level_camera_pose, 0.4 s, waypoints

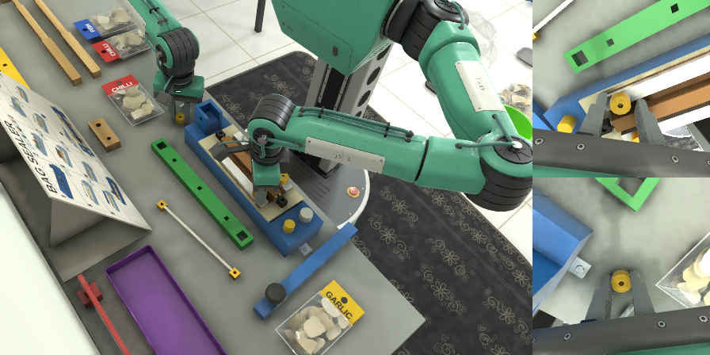R -107 831 782, 0 100 0, -100 0 5, 23. L 85 762 529, 1 100 0, -8 0 100, 36. Base. Camera 854, 11 80 59, 99 -13 0
R473708446500600500400500505023 L521691382501600500492500600036 B500500500

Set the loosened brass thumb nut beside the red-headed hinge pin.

R473708445500600500400500505036 L521690382501600500488500599000
